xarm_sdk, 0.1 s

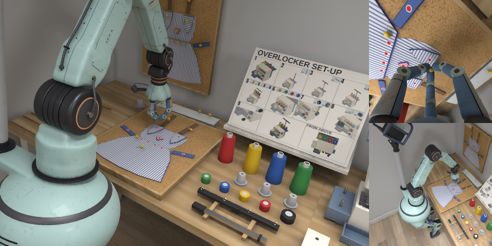R 422 32 52, 5 1 -100, 100 -3 5, 6, tips 0 -9 146, 10 6 146, -10 6 147. Base. Camera -525 -574 668, 78 40 -49, 50 -86 9
arm.set_servo_cartesian([421.9, 31.9, 52.0, 176.9, -0.9, 88.6])
arm.set_gripper_position(34)
arm.move_thumb(0.0, -9.4, 145.7)
arm.move_index(10.4, 6.4, 146.3)
arm.move_middle(-9.5, 5.6, 146.7)
base.move(0.0, 0.0, 0.0)

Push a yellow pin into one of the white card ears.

arm.set_gripper_position(0)
arm.move_thumb(0.0, -2.7, 142.6)
arm.move_index(-5.1, 0.4, 137.3)
arm.move_middle(7.1, 0.5, 137.6)
base.move(0.1, 0.0, 0.0)
